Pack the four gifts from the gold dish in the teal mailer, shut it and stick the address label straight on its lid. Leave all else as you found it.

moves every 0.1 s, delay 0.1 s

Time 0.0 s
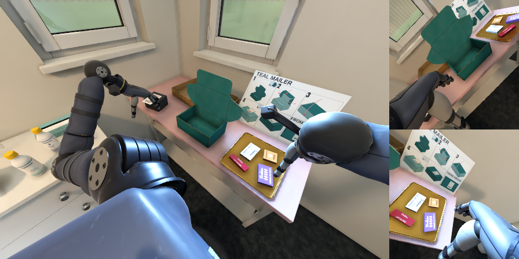C546 R568584297500600500582500557096t515488623i521606624m504606625r487607622l472604602e602527224 L443591369500600500418500443096t515512623i521394624m504394625r487393622l472396602e402593301 E555545

hold
R500498500 L500498500
R500493500e500493500 L500493500e500493500
R500486500e500486500 L500487500e500486499
R500481500e500481500 L500481499e500481500
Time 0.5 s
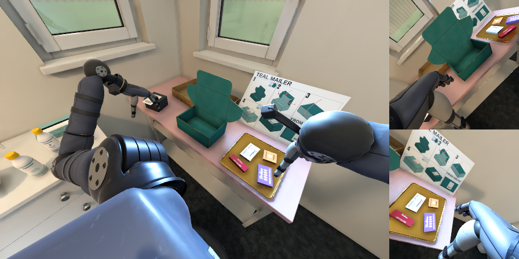C546 R568584297500600500582500557096t515488623i521606624m504606625r487607622l472604602e602528224 L443591369500600500418500443096t515512623i521394624m504394625r487393622l472396602e402594301 E555545

R500476499e500479499 L500476499e500479502
R500474499e500477499 L500474500e500477503
R500478500e500478500 L500477500e500478501
R500479500e500479500 L500478500e500479500
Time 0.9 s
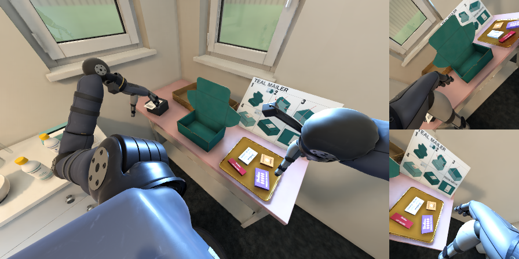C546 R568582297500600500582500557096t515488623i521606624m504606625r487607622l472604602e602526224 L443590369500600500418500443096t515512623i521394624m504394625r487393622l472396602e402593302 E555545

R500479500e500479500 L500479500e500479500
R501479500e500479500 L500479500e500479500
R500480500e500479500 L500480499e500479499
R500479499e500479500 L500479499e500479499
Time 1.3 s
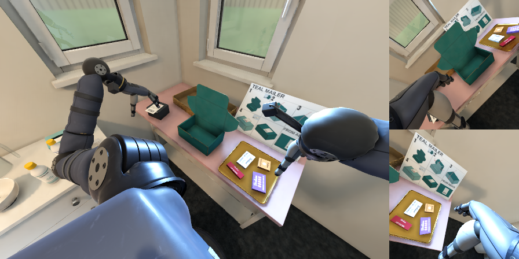C546 R568582297500600500582500557096t515488623i521606624m504606625r487607622l472604602e602526224 L443590369500600500418500443096t515512623i521394624m504394625r487393622l472396602e402593302 E555545

R500479499e500479500 L500479500e500479500
R500480500e500479500 L500480500e500479500
R500480500e500479500 L500480500e500480500
R500480500e500480500 L500480500e500480500
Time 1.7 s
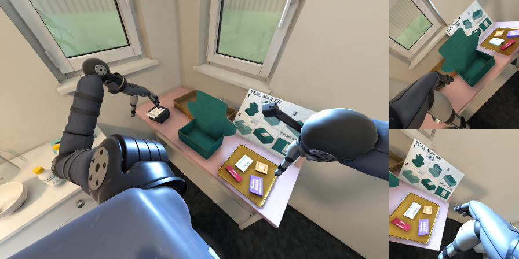C546 R568583297500600500582500557096t515488623i521606624m504606625r487607622l472604602e602526224 L443590369500600500418500443096t515512623i521394624m504394625r487393622l472396602e402593302 E555545

R500484500e501482501 L500483500e500482498
R500490500e501487501 L500490500e500487497
hold
hold
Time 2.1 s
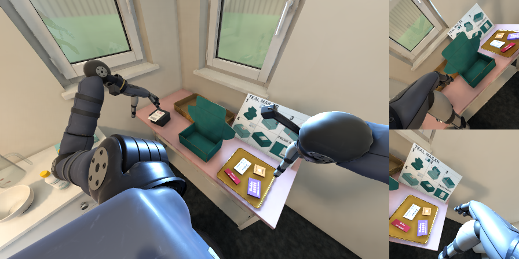C546 R568584297500600500582500557096t515488623i521606624m504606625r487607622l472604602e602527224 L443591369500600500418500443096t515512623i521394624m504394625r487393622l472396602e402593301 E555545

hold
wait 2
L500499499
R499500499500500501500
R496502498499500504500
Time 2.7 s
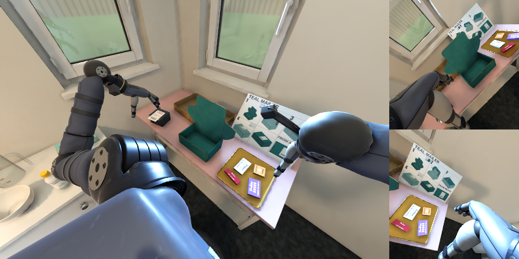C546 R568584297500600500582500557096t515488623i521606624m504606625r487607622l472604602e602527224 L443591369500600500418500443096t515512623i521394624m504394625r487393622l472396602e402593301 E555545

R493505497499500507500
R490508496499499510500e505507496
R486509495498499513500e505506495
R481509494498500517500e506508494
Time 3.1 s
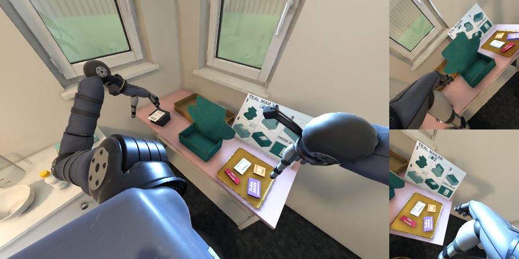C546 R563587296488599498581511558096t515488623i521606624m504606625r487607622l472604602e604530223 L443591369500600500418500443096t515512623i521394624m504394625r487393622l472396602e402593301 E555545

R477508493498500520500e508513493
R474506492498500523500e509516491
R470503491498501527500e509517490
R468498491498502530500e510518487
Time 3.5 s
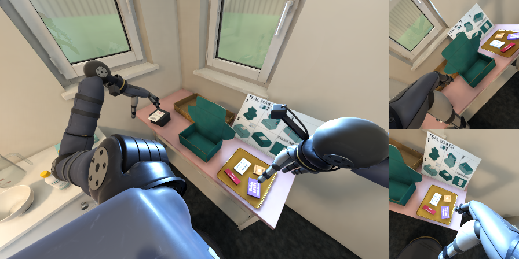C546 R551590293457590495573538557096t515488623i521606624m504606625r487607622l472604602e608536219 L443591369500600500418500443096t515512623i521394624m504394625r487393622l472396602e402593301 E555545

R466492492498502532500e510521487
R466486493498504535500e510523485
R469478494498506538500e510524482
R473470496498508540500e509526481
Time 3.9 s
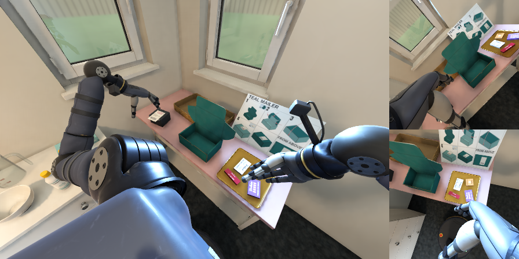C546 R535584290418558497548571552096t515488623i521606624m504606625r487607622l472604602e612546213 L443591369500600500418500443096t515512623i521394624m504394625r487393622l472396602e402593301 E555545

R480462499498510542500e509529480
R490455502498513544500e507529477
R502451506497515545500e506528475
R515450509495517545500e504529475
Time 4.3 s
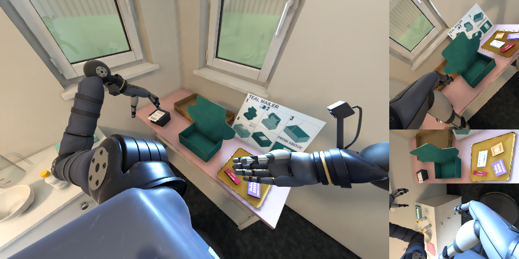C546 R527564291401498512504589545096t515488623i521606624m504606625r487607622l472604602e615557203 L443591369500600500418500443096t515512623i521394624m504394625r487393622l472396602e402593301 E555545

R530452512494520546500e502530473
R545457514493522547500e501530469
R560466514491524547500e498529470
R572479513489525546500e496528469
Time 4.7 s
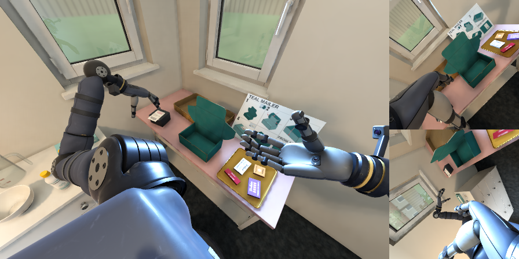C546 R540544296426445539462582543096t515488623i521606624m504606625r487607622l472604602e616566194 L443591369500600500418500443096t515512623i521394624m504394625r487393622l472396602e402593301 E555545

R581494510487526545500e494527468
R586511506484527544500e493524466
R587528499481526544500
R584543491480526543500
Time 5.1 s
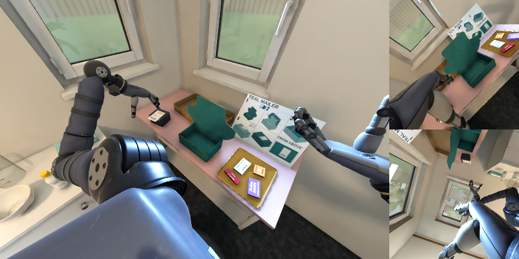C546 R582542302503430571431550552096t515488623i521606624m504606625r487607622l472604602e613579176 L443591369500600500418500443096t515512623i521394624m504394625r487393622l472396602e402593301 E555545

R577557483478525541500e488517466
R567567475476523539500e488513467
R554574467475521538500e488509467
R540575459474519536500e487506469
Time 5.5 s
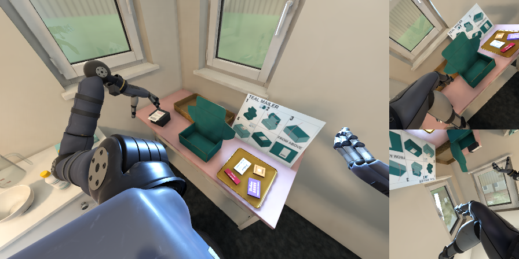C546 R616569293561477576429527565096t515488623i521606624m504606625r487607622l472604602e607584161 L443591369500600500418500443096t515512623i521394624m504394625r487393622l472396602e402593301 E555545

R527571454474517534500e488502470
R515565451476515532500e489498472
R505557449477513531500e490494473
R497548449479510529500e490492475
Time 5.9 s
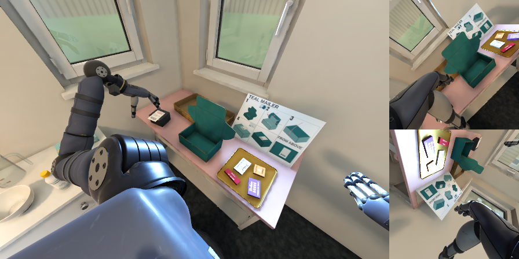C546 R626602272574538556435518574096t515488623i521606624m504606625r487607622l472604602e602583148 L443591369500600500418500443096t515512623i521394624m504394625r487393622l472396602e402593301 E555545

R491539450481508527500e491490477
R487530452482507525500e492488479
R485521455484505523500e492488482
R483514459486504522500
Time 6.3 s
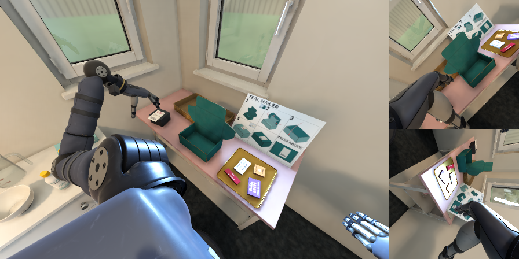C546 R621620249555577531437513577096t515488623i521606624m504606625r487607622l472604602e598578138 L443591369500600500418500443096t515512623i521394624m504394625r487393622l472396602e402593301 E555545

R482509463488504520500
R482504467489503518500
R482500471490502517500
R484497474492502516500
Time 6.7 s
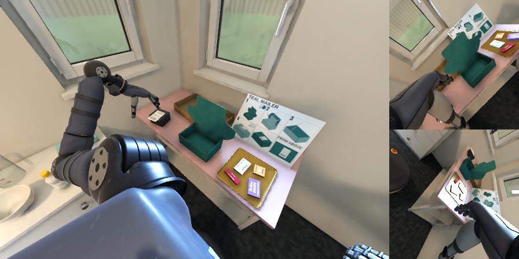C546 R612624232530594514438509578096t515488623i521606624m504606625r487607622l472604602e595572132 L443591369500600500418500443096t515512623i521394624m504394625r487393622l472396602e402593301 E555545

R485495477493502514500
R486495481494501512500
R488495484496501511500
R490495487496501509500
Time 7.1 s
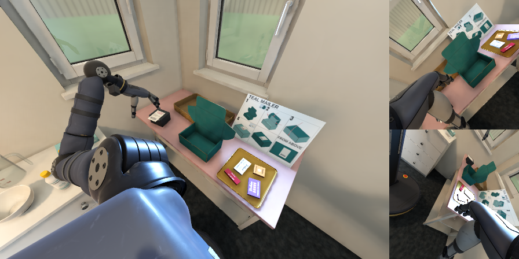C546 R604622222510599504438503579096t515488623i521606624m504606625r487607622l472604602e593568128 L443591369500600500418500443096t515512623i521394624m504394625r487393622l472396602e402593301 E555545

R492495490497500507500
R494496493498500505500
R496498495499500503500
R498499497499500502500
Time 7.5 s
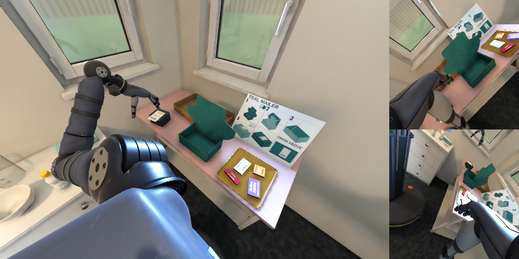C546 R601620218501600500439500579096t515488623i521606624m504606625r487607622l472604602e592566127 L443591369500600500418500443096t515512623i521394624m504394625r487393622l472396602e402593301 E555545

hold
hold
R500500501
L502500500
